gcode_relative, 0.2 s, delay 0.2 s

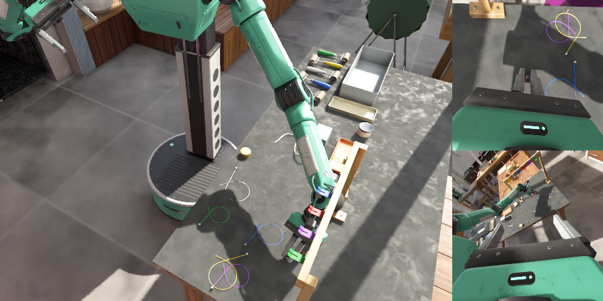R 486 -38 518, 10 88 -47, 89 -29 -35, 110. L 625 660 25, 62 -26 -74, -38 -92 1, 13. Camera 1097 653 945, -63 -26 -73, -39 92 0

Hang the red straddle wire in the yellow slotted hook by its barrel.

T2 G91 G1 X0.5 Y-0.6 Z-3.4
